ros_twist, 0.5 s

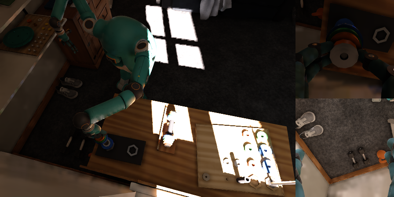R 225 -435 190, 0 -1 -100, 0 100 -1, 126, tips 0 -75 146, 12 74 147, -12 74 147. L 644 308 273, -1 -1 -100, -52 85 0, 34, tips 0 27 145, 12 -25 146, -12 -25 146. Base. Camera 686 719 1181, -37 -30 -88, -57 82 -4

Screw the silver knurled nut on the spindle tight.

right_twist: {linear: {x: 0.000, y: 0.000, z: 0.000}, angular: {x: 0.00, y: 0.00, z: 0.00}}
right_gripper: {position: 0.126}
right_thumb: {thumb_x: 0.000, thumb_y: 0.000, thumb_z: 0.000}
right_index: {index_x: 0.000, index_y: 0.000, index_z: 0.000}
right_middle: {middle_x: 0.000, middle_y: 0.000, middle_z: 0.000}
left_twist: {linear: {x: 0.000, y: 0.000, z: -0.001}, angular: {x: -0.03, y: 0.00, z: -1.98}}
left_gripper: {position: 0.019}
left_thumb: {thumb_x: 0.000, thumb_y: 0.000, thumb_z: 0.000}
left_index: {index_x: 0.000, index_y: 0.000, index_z: 0.000}
left_middle: {middle_x: 0.000, middle_y: 0.000, middle_z: 0.000}
cmd_vel: {linear: {x: 0.000, y: 0.000}, angular: {z: 0.000}}
